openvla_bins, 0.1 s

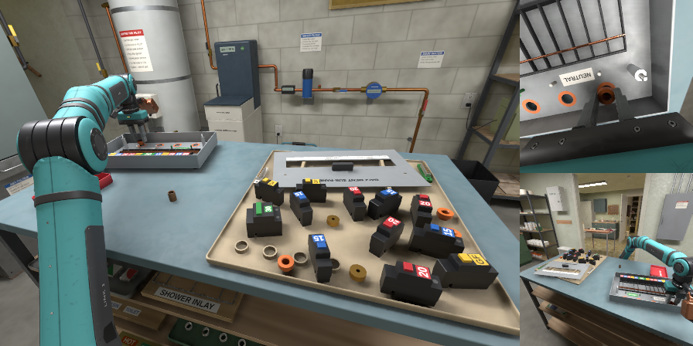R -519 -147 1025, 6 87 48, -99 0 13, 28. Base. Camera 1268, -6 -87 -49

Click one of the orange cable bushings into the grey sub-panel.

128 131 130 128 128 128 0 128 128 128
